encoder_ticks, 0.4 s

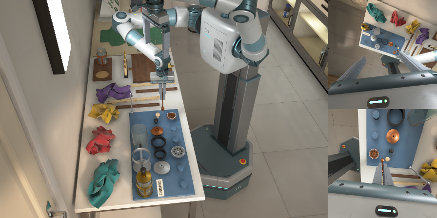R joints 95 23 -108 129 -97 75 -134, 424 -61 161, 0 0 -100, 86 -51 0, 5. L joints 147 17 -127 70 -36 99 -141, 584 143 647, 0 0 -100, 0 -100 0, 128. Torso joints 734. Base. Camera 1216 1159 1377, -41 -62 -67, -83 56 -1
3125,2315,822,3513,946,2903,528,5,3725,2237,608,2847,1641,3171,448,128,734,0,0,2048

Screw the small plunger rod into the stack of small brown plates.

3106,2227,813,3522,917,2900,322,0,3725,2237,608,2848,1641,3171,449,128,734,0,0,2048
